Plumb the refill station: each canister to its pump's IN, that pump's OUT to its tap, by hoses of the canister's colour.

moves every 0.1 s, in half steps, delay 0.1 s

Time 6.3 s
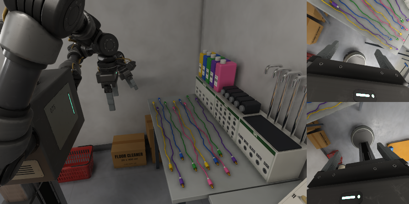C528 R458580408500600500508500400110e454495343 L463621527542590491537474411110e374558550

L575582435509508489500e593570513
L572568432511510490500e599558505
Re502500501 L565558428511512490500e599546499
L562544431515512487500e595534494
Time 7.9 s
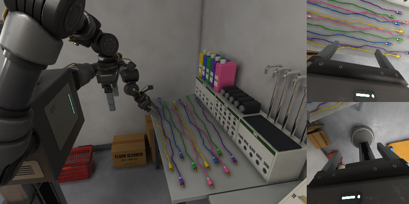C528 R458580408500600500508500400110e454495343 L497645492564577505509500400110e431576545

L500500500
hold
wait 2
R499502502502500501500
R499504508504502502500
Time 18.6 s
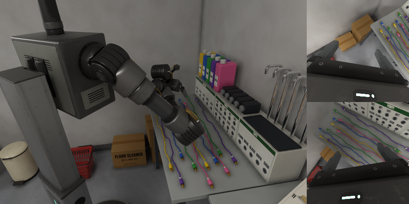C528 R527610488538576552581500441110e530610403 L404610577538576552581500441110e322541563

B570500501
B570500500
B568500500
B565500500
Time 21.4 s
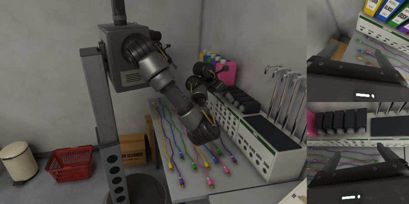C528 R586610467561576522534500406110e540610395 L535610610560577522534500406110e458541645

R499500502 B500500461
R498500504 L497500503 B500500471
B500500484
R498498504 L497500503
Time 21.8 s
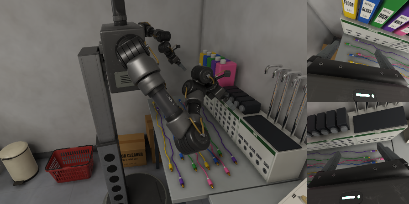C528 R583611450563576514522500402110e528610384 L550610599563577514522500402110e477541642

hold
hold
hold
hold
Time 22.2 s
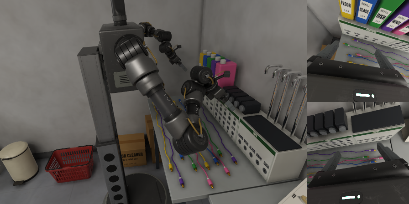C528 R582610449563576513521500402110e527610384 L550610598563577513521500402110e478541642

R508536488504520506460 L517536501487486501460
R514572478510540511460 L534572507472470503460
R519590473512548512460 L543590511468464503460
R519586473512548512460 L545586512469464501460
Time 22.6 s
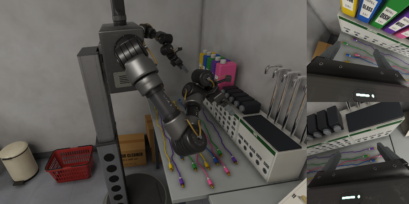C528 R583617447561579507507503400105e525611383 L553617598561578513531492405093e479545641

R517586472512550512460 L542586510472464498460
R515584472513552510460e492510507 L541584507473464497462e524544485
R514580473514550508460e495508511 L539580506476464496500
R516576474513550506471e496510518 L539576506477464496500
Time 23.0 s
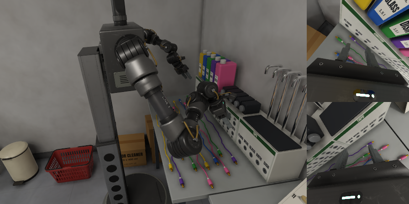C528 R587635441555583494471511405055e522614384 L562635601558581512553474420039e484555639

R515574476511552505500 L536576507481462498500
R515568476510552507500 L536570507486464498500
R514564478508552506500 L536566507487464499500e533558465
R512560479508550506500 L533562508491462500500e525568463
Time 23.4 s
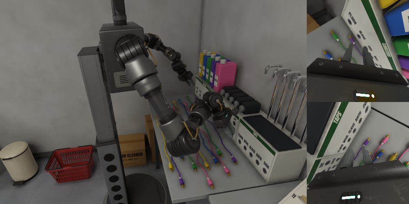C528 R591651436546587482439517423026e522616389 L570650602556582515571463440030e491564633

R513558482507552503500 L530560507492462503500e523574458
R510554483507552503500 L529554504492464503500e523570453
R510554483507552503500 L526552505493462501500e517574448
R509550484507550503500 L524552504495462502500e511576446
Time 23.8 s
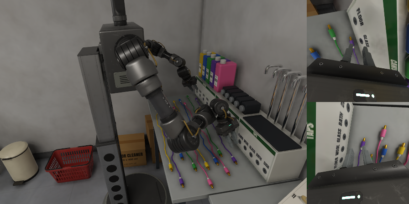C528 R593663432535589472415518451026e523619397 L577662604549584524584461463030e496578625

R508544488505546502500 L515546505497466501500e508566449
R506536492502540501500 L512538503497470501500e507552455
R502524495502530501500 L506524501498476499500e506536468
R501514498500520500500 L503514499500484500500e503524479
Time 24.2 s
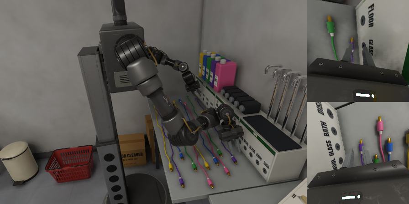C528 R595672429522591466403517483026e524620407 L581672605541585532591461486030e498591615

R501506498500510500500 L500506500
hold
hold
hold
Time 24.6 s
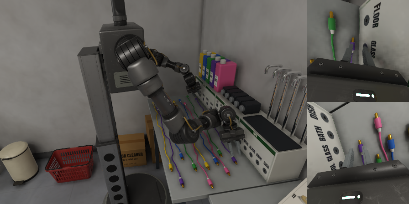C528 R595674429519591464402517492026e526621410 L581674605539585535592461493030e499594612

R498504499495502511500 L499504502504498506500
R496510498491502520500 L497508501506496511500
R498520499491502525500 L498516499507494514500e519516467
R498528499493500521500 L498524499508496512500e513520466
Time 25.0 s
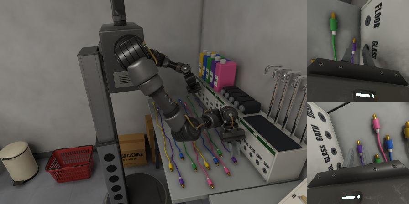C528 R594676429511591460401508492026e528619412 L581675605534586538594466493030e501595610

R497532501 L496532498e504522471
R497530501498500504500 L497532501e496522480
R497526501 L497524501e493520486
R499516502500500500474 L498516499500500500470e493514490
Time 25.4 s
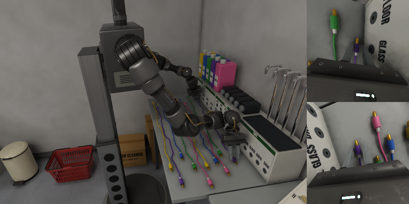C528 R594682429503591458400500493026e529619420 L580682605530587540595470494030e502599604

R500508500 L501508498e494510493
L501506498e495510496
hold
hold
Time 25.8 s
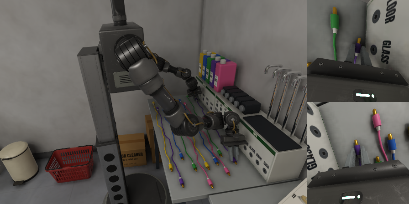C528 R594684429503591458400500492017e528620422 L580683605530586541595470494017e501601603

hold
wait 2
R500468509500482489500 L472472490500514511500e473512512
R498436519502464481500 L448442479502530521500e449526512
R489432530504452482500 L447430476504540520500e447532505
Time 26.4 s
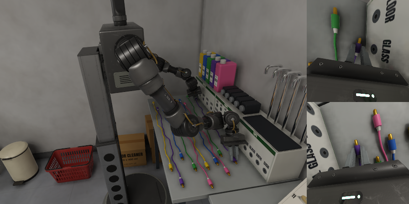C528 R595682430507591458401503488016e528620419 L579682604528587539596473491017e499603603

R486446540505448489500 L461442474504542515500e462530492
R491464553503446493500 L480460471504544511500e475522493
R497474560502446496500 L496474470504544506500e486506502
R497484565501446498500 L503484469503544503500
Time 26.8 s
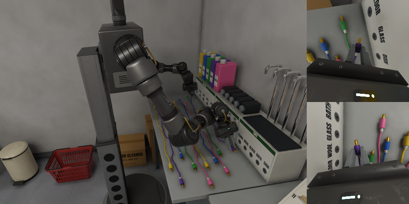C528 R592670438530590468412513454016e525620405 L570669598530589533591484462017e490608603

R496486566500446500500 L507486466501546503500
R493490569500446500500 L508488462499546502500
R493490574500446500500 L509490460500546500500
R492494577499446502500 L510492458502544501500
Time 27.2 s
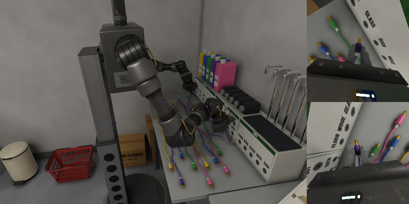C528 R592667451540590481436513424016e520623408 L572667591537590524575486435017e489607606

R494496583497446501500 L512494455503546503500
R494498592495446502500 L513498451505544504500
R493500598493448501500 L515500447505544502500
R490504610490448502500 L516504439509544504500
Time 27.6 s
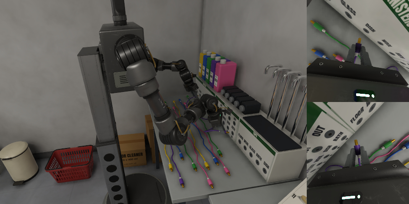C528 R590666468544590496469511406016e514627417 L574665582542590513550489414017e491605608

R491512617488448501500 L517510438511542505500
R497522608488456501500 L520520445512536503500
R505530588491464500500 L524530456508530501500e529496480
R508534556496478500500 L521534472506518501500
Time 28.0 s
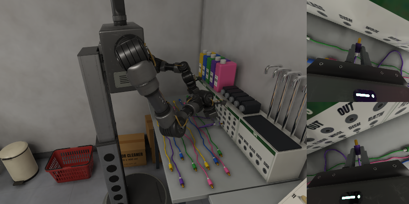C528 R589669491543590503503502400016e516626431 L578668570542590507523497403017e496604603

R509530528498488499500 L516530488502508501500
R506520507 L507518494
hold
hold
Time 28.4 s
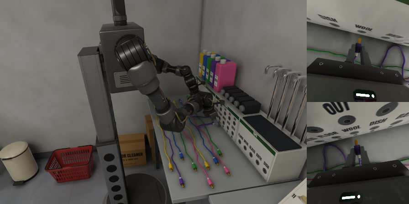C528 R591675499542590506515499401016e516626438 L581674566542591506515499401017e500604601

hold
L499500502
hold
hold
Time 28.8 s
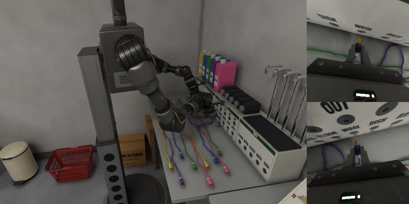C528 R591675499542590506515500401016e515626438 L581674566542591506515499401017e499604601

R501498498
hold
hold
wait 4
R510500502 L511500500503502499500
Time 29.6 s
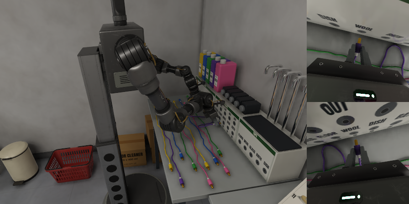C528 R591675498542590506515500401016e516626438 L581674566542591506515499401017e499604601

R520502505502500501500 L522500501
R522502505 L523498502
R516500503 L517500501
R514498502 L514500502
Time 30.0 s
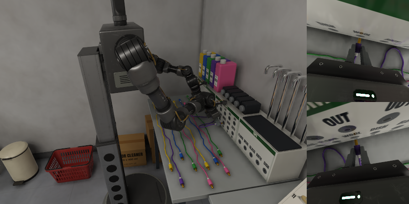C528 R594675499542591506515500401016e517625441 L585674567542590506514500401017e502604599

R514498502 L513498501
R516500503 L514498502
R518500504 L519500502
R523500502 L525500503
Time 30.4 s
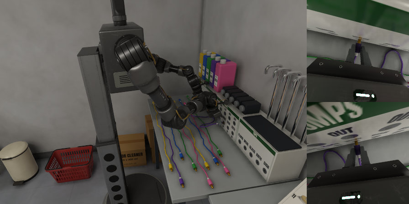C528 R597675500542591506515500401016e518624443 L587674567542591506514501401017e504603598

R531500503 L531500503
R533500504 L533498504
R536500503501502498500 L538498504
R533502504 L536500503
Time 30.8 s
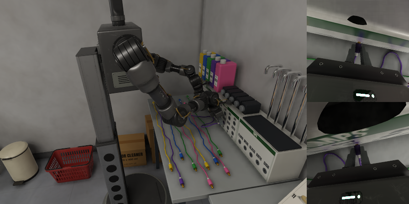C528 R599675500540591506515500401016e520622445 L589674567540591506514501401017e507602596

R525500503
R513500499 L515498500
R501500498 L503498499
R499500497 L499498497
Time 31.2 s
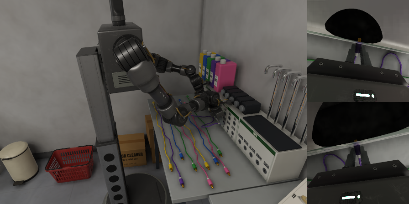C528 R599675500540591506514500401016e521622446 L590674567540591506514501401017e507602595

R499500497
R500500500 L500498500
hold
hold
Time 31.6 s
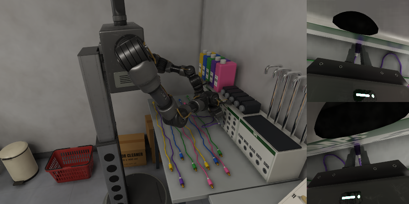C528 R599675500542591506514500401016e520622444 L590674567542591506514500401017e506602597

R501500498500500500510 L501498498500500500510
hold
hold
hold
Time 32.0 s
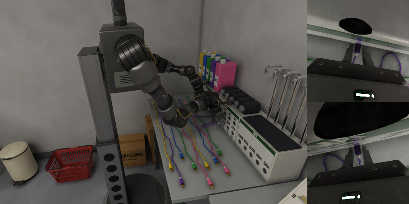C528 R599675500541591506514500401026e520622444 L590674567542591506514500401027e506602597

R494490499 L494490499
R486468498 L486470498
R477456488502506501500 L474456508498494499500e488492523
R475458467506518501500 L466458526496484500500
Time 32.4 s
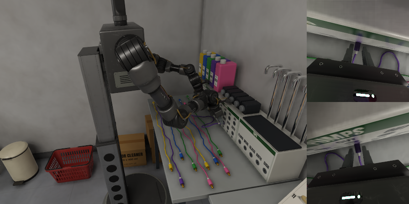C528 R598671500542591506514501401026e519623443 L588670567542590506515500401027e505602598

R471470443508530501500 L455468546491472500500
R466478424512542503500 L446478561487462499500
R465488416514550502500 L444488571486456498500
R466498415513552499500 L447496575486452496500
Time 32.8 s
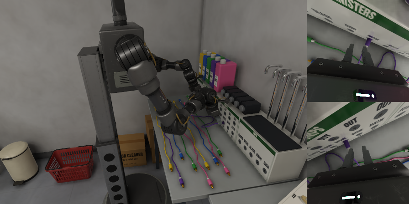C528 R591665487542591503490508401026e517626433 L579663577541591509535493407027e498602604

R470504416512552499500 L455502572488452497500
R474508420509552500500 L463506569491452496500
R481510426506554501500 L473510565493452497500e468502517
R485510430504554500500 L477512562495452498500e480502511
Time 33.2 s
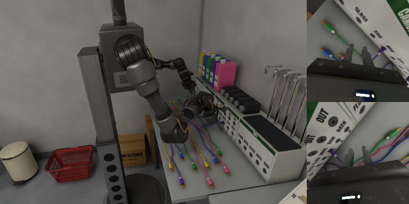C528 R585665471542591495456516412026e516626418 L570664592540590515564485425027e487604611

R486512434504554502500 L483514562496452498500e490504502
R487512437502554501500 L486516560498450499500e496508494
R488514440502552501500 L491514555500450500500e505506489
R490514443500552500500 L492514551500452500500
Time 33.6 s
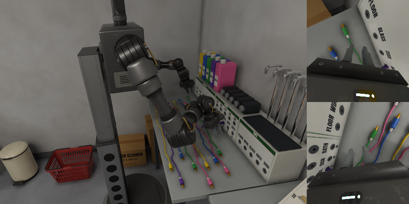C528 R583668458538591482426518435026e522622408 L566667604533591526586482452027e484605612

R489516447501552503500 L495516550500452500500
R491516452501552503500 L497518547500452500500e508522468
R492518459501550503500 L497518540498454499500e505530460
R495516467500546500500 L493520530499458502500e503528464
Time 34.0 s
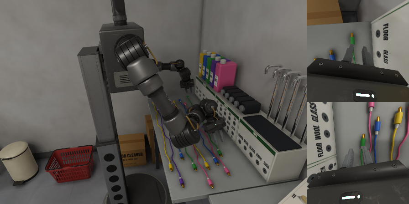C528 R580671447528591471407517467026e525619404 L565670614523591535597482484027e486607608

R496514479500536500500 L495516520500468500500e503518473
R496512489500524500500 L498512510500478500500e502512481
R497508497500514500500 L498508504501486498500e500508489
hold
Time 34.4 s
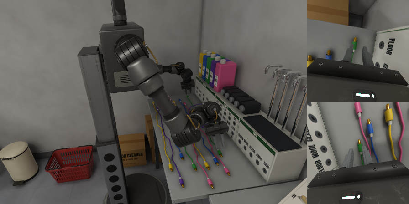C528 R580674443520592465402517489026e527619406 L565674618514591538598483505027e487611602

hold
hold
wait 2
R501506498495502511500 L499506502503498512500
R501512498490504522500 L497512501505496524500
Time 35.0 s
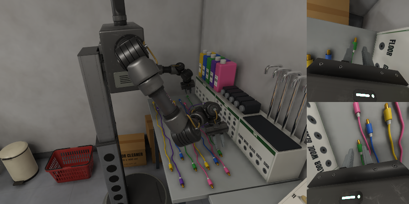C528 R580674443520592465402517491026e527619406 L565674618514591539598482506027e486612601

R504520500489502524500 L498522499506496527500
R504526500491502520500 L498530499505498524500
R500532500494502513500 L496534500
R497532501498500505500 L497532501
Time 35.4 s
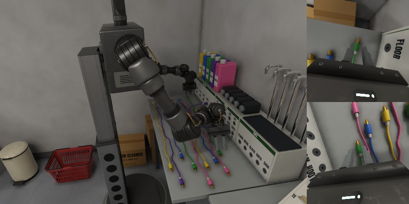C528 R580678443505591458400502492026e528620415 L564678618498591542600498508027e496609597

R496526500 L497526501500500500500
R498516499 L500516500
R501508498
L501502498
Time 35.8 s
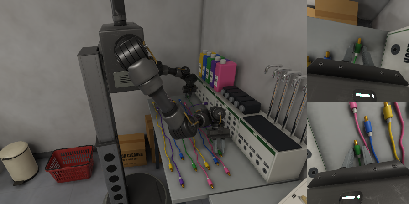C528 R580683443503590457400499492026e526622420 L564683618496591542600500508027e498608597

hold
R499500502500500500474 L498500499500500500474
hold
hold
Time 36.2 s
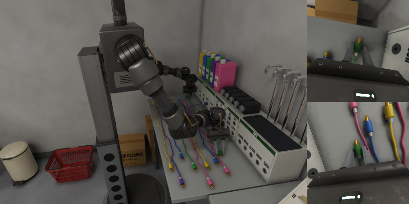C528 R580684443503590457400499492026e525622420 L564684618496591542600500508026e498608597

hold
hold
hold
R505466504502482490500 L502468495500516491500
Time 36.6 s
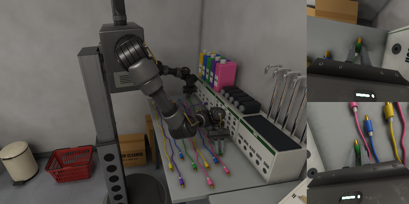C528 R580684443503590457400499492017e525622420 L564684618496591542600500508016e498609597

R506434511504462482500 L505436489499534482500
R504430520504450482500 L504428486500546480500e438508540
R502448525505450489500 L505444480499548487500e457496538
R508464530503448493500 L511464476497548492500
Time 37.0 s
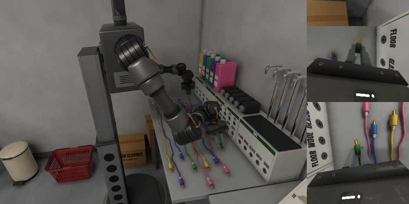C528 R581673446523590463406510466017e528619409 L565673616516590541598490484016e489611602

R513474534502448495500 L516476474497550497500
R513484539502448496500 L515484472498550499500
R513486539503446499500 L512486468498550499500
R511490540502446501500 L511488466498548499500
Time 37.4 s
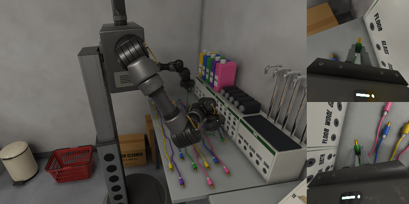C528 R584668453537590476425513435017e526619404 L568668610531590531587487452016e483608608

R512492542500446500500 L511490466500550500500
R512494547497448501500 L515494463501550503500
R513496550497448501500 L515496463501548503500e506482516
R513498554495446502500 L515498456503548503500
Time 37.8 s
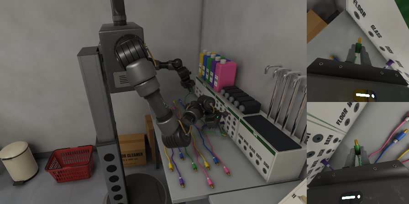C528 R586666462542590490454512412017e518624409 L570666603539590519565488425016e482605612

R511502558493446501500 L514500454505550504500
R513504563491448500500 L515504447509548504500
R514512567488450501500 L516510444511546505500
R517524565488456501500 L522522446512542503500
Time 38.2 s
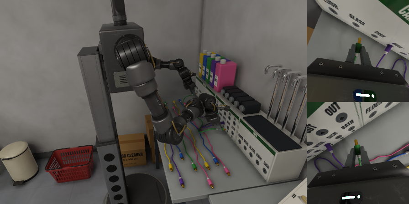C528 R588667474543590501490506401017e511628420 L573667593541591510536494407016e485603613

R520534557489462500500 L524534456510536502500
R519536537494476499500 L521538472505522502500
R513530519498488499500 L515530487502510501500
R508518506 L506518496
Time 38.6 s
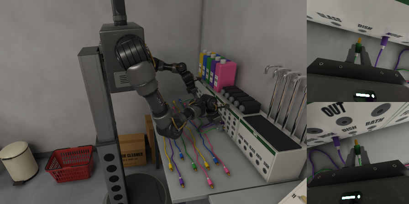C528 R592674484542591505513499401017e512628430 L578673585541591506515500401016e490604609

R502506501 L500506500501502498500
R498498499500500500500
R498498499 L498500499500500500500
L500500500
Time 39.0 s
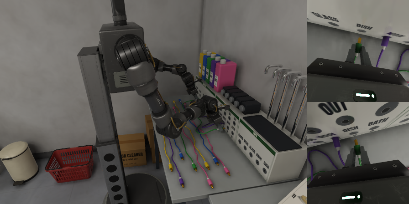C528 R593675485542591506514500401017e511628432 L578675585542591506514500401016e491604608

hold
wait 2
R500500500
R506500501 L504498500
R516498503 L517498501
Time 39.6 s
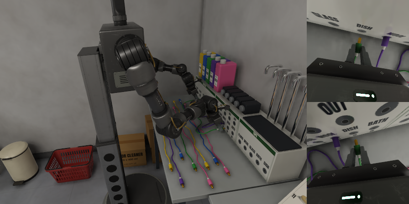C528 R593675485542591506514500401017e511628432 L578675585542591506514500401016e491604608

R520498505 L523498502
R518498504 L522500501
R514500502 L517500501
R514498502501500498500 L513500501
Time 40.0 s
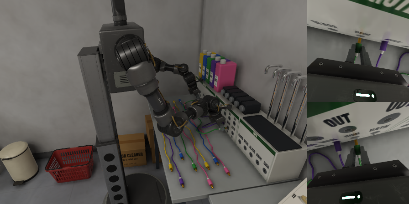C528 R596675485541591506514500401017e513627434 L582675585541591506514500401016e494604606

R514498502 L514498502
R517500501 L517498501
R523500502 L523500502
R530500502 L529498504
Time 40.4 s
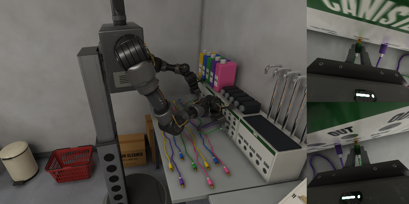C528 R599675486542591506514500401017e515626436 L584675586541591506514500401016e496603605

R531500503 L533500504
R536500503 L538498504
R538500504 L540500505
R530500502
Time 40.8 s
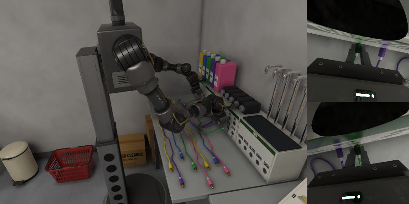C528 R601675486541591506515500401017e517625438 L587675586540592506514500401016e500602602

R522500501 L523500502
R507500499 L509500500
R501500498 L503498499
L503498499
